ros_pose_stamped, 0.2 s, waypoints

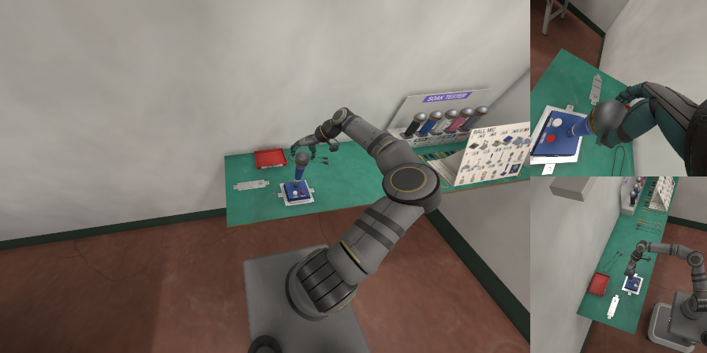R 515 -112 1030, 0 0 -100, 47 88 0, 66, tips 13 0 104, 20 78 105, 6 79 106. Base. Camera 14 144 1558, 62 -12 -78, -18 -98 0
pose: {position: {x: 0.5150, y: -0.1121, z: 1.0301}, orientation: {x: 0.242, y: 0.970, z: 0.000, w: 0.002}}
gripper: {position: 0.0662}
thumb: {thumb_x: 0.0132, thumb_y: -0.0003, thumb_z: 0.1044}
index: {index_x: 0.0203, index_y: 0.0785, index_z: 0.1055}
middle: {middle_x: 0.0056, middle_y: 0.0787, middle_z: 0.1057}
base: {forward: 0.0000, left: 0.0000, turn_left: 0.000}

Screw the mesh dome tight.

pose: {position: {x: 0.5138, y: -0.1117, z: 1.0289}, orientation: {x: 0.087, y: 0.996, z: 0.000, w: 0.002}}
gripper: {position: 0.0669}
thumb: {thumb_x: 0.0133, thumb_y: -0.0009, thumb_z: 0.1043}
index: {index_x: 0.0203, index_y: 0.0787, index_z: 0.1055}
middle: {middle_x: 0.0055, middle_y: 0.0793, middle_z: 0.1056}
base: {forward: 0.0000, left: -0.0001, turn_left: 0.000}
